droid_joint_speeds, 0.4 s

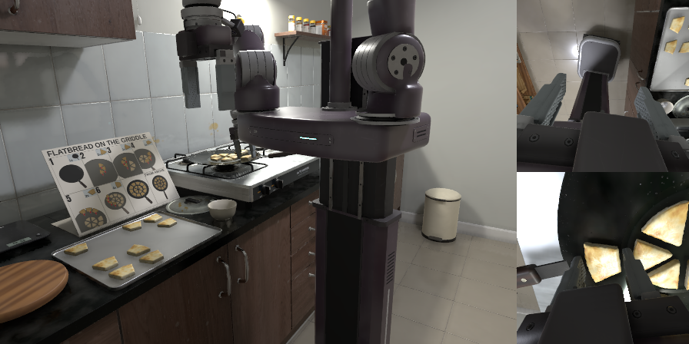R joints 122 56 12 82 -12 34 -140, -199 -550 157, -6 12 -99, 47 -87 -13, 52. L joints -32 2 22 101 0 56 32, 349 6 425, 0 0 -100, 0 -100 0, 94. Torso joints 879. Base. Camera 709 532 464, -64 -72 -26, -74 67 -4

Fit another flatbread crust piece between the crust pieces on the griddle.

[-0.01, -0.18, 0.00, 0.13, 0.02, 0.03, -0.01, 0.40, 0.00, 0.00, 0.00, 0.00, 0.00, 0.00, 0.00, 0.00, 0.000, 0.000, 0.000, 0.000]
